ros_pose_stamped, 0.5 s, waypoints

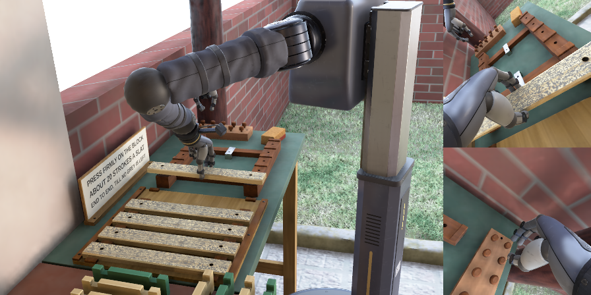R 637 -234 97, 0 0 -100, 96 27 0, 23, tips 15 28 124, 24 66 125, 6 66 125, -10 40 66, -21 39 59. L 370 160 58, 0 0 -100, -28 96 0, 45, tips 15 -17 124, 24 -76 125, 7 -77 125, -9 -41 58, -21 -40 53. Base. Camera -424 1211 691, 52 -76 -39, -83 -55 -5
right_pose: {position: {x: 0.6370, y: -0.2339, z: 0.0971}, orientation: {x: -0.606, y: -0.796, z: -0.001, w: 0.002}}
right_gripper: {position: 0.0228}
right_thumb: {thumb_x: 0.0150, thumb_y: 0.0278, thumb_z: 0.1244}
right_index: {index_x: 0.0241, index_y: 0.0655, index_z: 0.1250}
right_middle: {middle_x: 0.0059, middle_y: 0.0656, middle_z: 0.1254}
right_ring: {ring_x: -0.0103, ring_y: 0.0401, ring_z: 0.0662}
right_little: {little_x: -0.0210, little_y: 0.0394, little_z: 0.0593}
left_pose: {position: {x: 0.3699, y: 0.1598, z: 0.0577}, orientation: {x: -0.141, y: 0.990, z: 0.001, w: 0.001}}
left_gripper: {position: 0.0446}
left_thumb: {thumb_x: 0.0152, thumb_y: -0.0169, thumb_z: 0.1242}
left_index: {index_x: 0.0238, index_y: -0.0764, index_z: 0.1252}
left_middle: {middle_x: 0.0068, middle_y: -0.0766, middle_z: 0.1250}
left_ring: {ring_x: -0.0094, ring_y: -0.0407, ring_z: 0.0583}
left_little: {little_x: -0.0213, little_y: -0.0401, little_z: 0.0529}
base: {forward: 0.0000, left: 0.0000, turn_left: 0.000}

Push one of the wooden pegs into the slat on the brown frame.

right_pose: {position: {x: 0.6592, y: -0.2312, z: 0.0671}, orientation: {x: -0.605, y: -0.796, z: -0.001, w: 0.000}}
right_gripper: {position: 0.0226}
right_thumb: {thumb_x: 0.0150, thumb_y: 0.0286, thumb_z: 0.1240}
right_index: {index_x: 0.0233, index_y: 0.0661, index_z: 0.1254}
right_middle: {middle_x: 0.0059, middle_y: 0.0649, middle_z: 0.1250}
right_ring: {ring_x: -0.0102, ring_y: 0.0402, ring_z: 0.0665}
right_little: {little_x: -0.0214, little_y: 0.0385, little_z: 0.0602}
left_pose: {position: {x: 0.3776, y: 0.1337, z: 0.0517}, orientation: {x: -0.146, y: 0.989, z: -0.001, w: 0.002}}
left_gripper: {position: 0.0300}
left_thumb: {thumb_x: 0.0172, thumb_y: -0.0400, thumb_z: 0.1192}
left_index: {index_x: 0.0227, index_y: -0.0648, index_z: 0.1232}
left_middle: {middle_x: 0.0063, middle_y: -0.0650, middle_z: 0.1221}
left_ring: {ring_x: -0.0099, ring_y: -0.0416, ring_z: 0.0566}
left_little: {little_x: -0.0210, little_y: -0.0400, little_z: 0.0529}
